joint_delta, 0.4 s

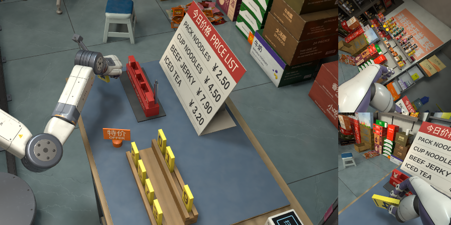R joints 38 43 -38 104 52 -63 46, 592 -168 114, -2 42 -91, 100 4 0, 6, tips 16 34 124, 24 55 125, 6 55 125, -10 43 56, -22 42 51. L joints 18 16 -28 142 -20 -63 123, 512 87 386, 71 -70 12, -70 -71 -5, 96, tips 15 12 123, 21 -106 124, 4 -106 125, -13 -107 122, -28 -104 102. Torso joints 739. Camera 113 -1129 1069, 43 52 -74, 80 -59 5

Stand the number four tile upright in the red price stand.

R626427419465360325535494t502527488i497487494m499485492r500500500l501500500 L500501500500501500500500
